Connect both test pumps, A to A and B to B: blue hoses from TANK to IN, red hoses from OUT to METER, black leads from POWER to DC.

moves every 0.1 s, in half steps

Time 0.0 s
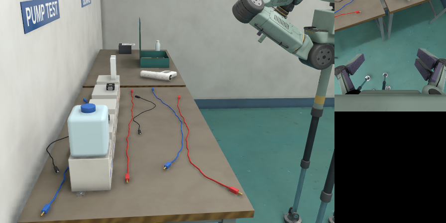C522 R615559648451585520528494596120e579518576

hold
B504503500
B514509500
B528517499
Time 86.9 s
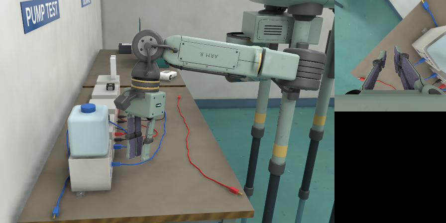C522 R484592414493599486418503557020e578545432

R445500452497460499500
R425498466497460499500
R410500477499462498500
R399500485500462500500
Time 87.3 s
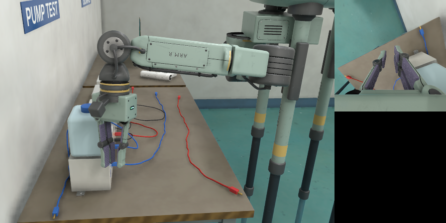C522 R469592407499599485405504532020e561543432

R394500489498462501500
R394500489497462499500
R393500487497462499500
R394510489498462501500
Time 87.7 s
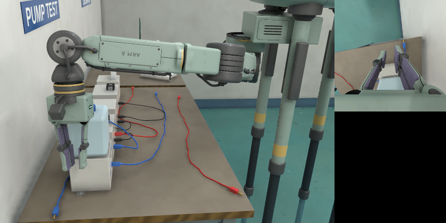C522 R448592404504599485400505505020e534543438

R403526489498464501500
R421550495498472501500
R455580503497484499500
R486588508
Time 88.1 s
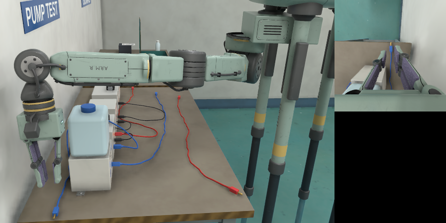C522 R435604403508599486401506488020e513549449

R498572510
R500544509
hold
R501506502
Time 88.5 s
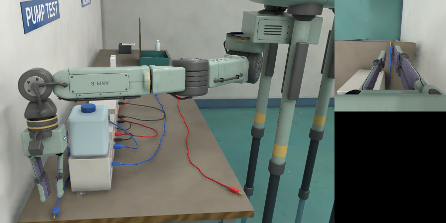C522 R435612405507599485401506488020e515554446

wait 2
R498500501
hold
R498504501
R501516502
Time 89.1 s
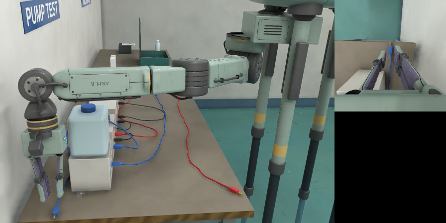C522 R435612405507599485401505488020e515554446

R501530506500498500500
R502542508500496500500
R501544511
R502538508500498500500
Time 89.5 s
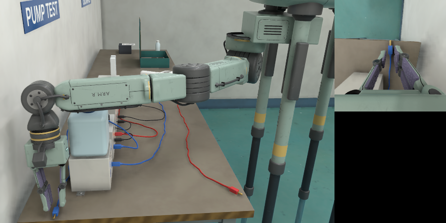C522 R435621407508599485401506487020e516558445

R501524506
hold
hold
R500500500
R500500500500500500480
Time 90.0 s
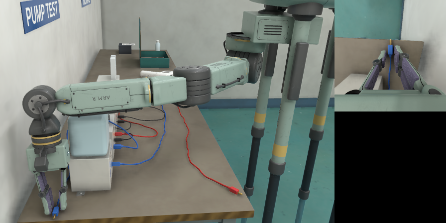C522 R435623407507599485401505486020e516559445

hold
hold
hold
hold
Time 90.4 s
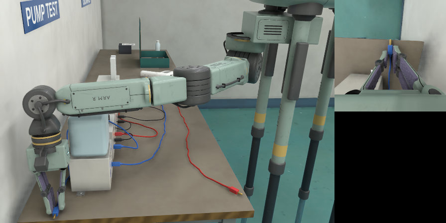C522 R435623407507599485401505486011e516559445

hold
hold
hold
hold
hold
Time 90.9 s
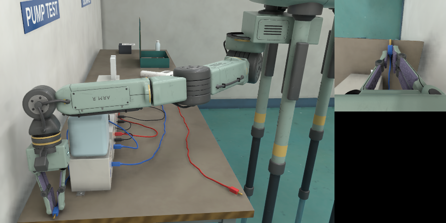C522 R435623407507599485401505486011e516559445

R494482501501500502500
R487462500500500504500
R477430504498502505500
R473410512498504505500
